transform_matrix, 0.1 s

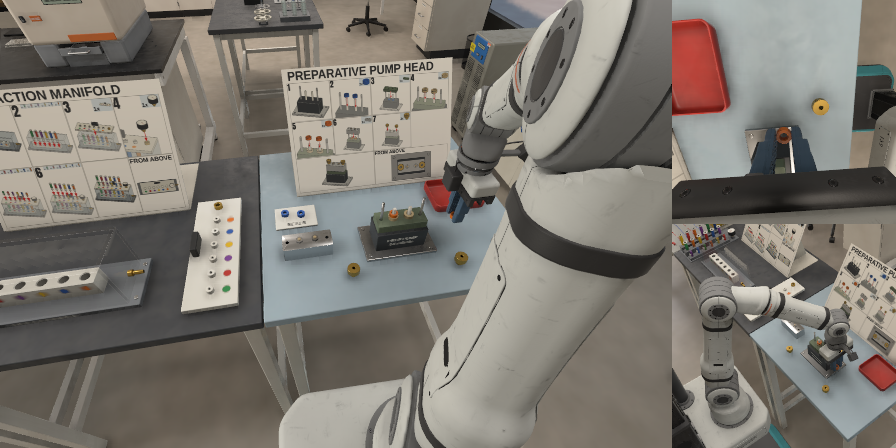R 427 -170 948, 0 0 -100, -100 -4 0, 17. Camera 2 139 1423, 67 -9 -74, -14 -99 0
matrix: 0.037 -0.999 0.003 0.427 -0.999 -0.037 0.000 -0.170 0.000 -0.003 -1.000 0.948; gripper: 0.017

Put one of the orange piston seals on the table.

matrix: 0.038 -0.999 0.001 0.424 -0.999 -0.038 -0.008 -0.180 0.008 -0.001 -1.000 0.897; gripper: 0.012
